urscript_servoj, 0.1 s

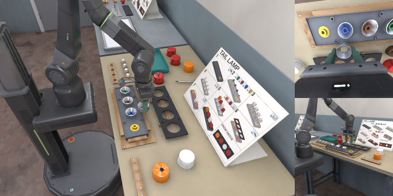R joints 27 27 102 0 51 -26, 389 -238 80, 0 0 -100, 1 100 0, 49. Torso joints 446. Base. Camera 236 -892 760, 18 70 -69, 97 -25 0
servoj([0.4658, 0.4782, 1.7802, 0.0026, 0.8828, -0.4623])
rq_move(141)
set_torso([0.446])
set_base([0.000, 0.000, 0.0000])

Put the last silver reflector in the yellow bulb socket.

servoj([0.5942, 0.4800, 1.7852, -0.0065, 0.8764, -0.5842])
rq_move(152)
set_base([0.000, 0.000, -0.0003])
